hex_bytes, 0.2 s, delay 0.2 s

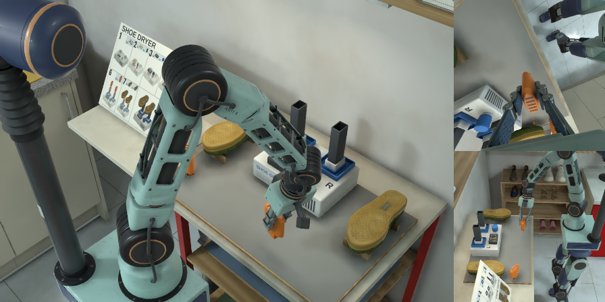R 93 1058 912, -16 94 30, -86 1 -51, 30. Base. Camera 1187, -2 67 74, 100 3 0

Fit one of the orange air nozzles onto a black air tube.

67563B6E98D27FDA5CD2B800800800
